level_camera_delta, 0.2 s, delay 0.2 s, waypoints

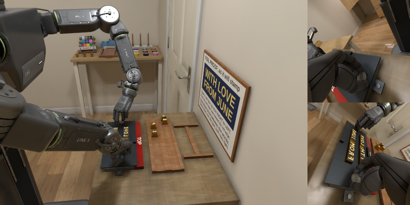R -119 521 564, 1 100 2, 28 -2 96, 18, tips 13 24 104, 20 54 105, 6 55 105, -8 35 48, -18 34 43. L -144 520 804, -2 100 -4, 47 4 88, 18, tips 14 -23 104, 20 -53 105, 5 -53 105, -8 -34 48, -18 -34 43. Base. Camera 555, 0 47 88, 100 0 0

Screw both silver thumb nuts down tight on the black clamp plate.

R500500501501571500484t503525491i498487496m499488495r500500500l500500499 L502499499501593499486t500474490i499510496m500511495r499499499l500499500 B500500500
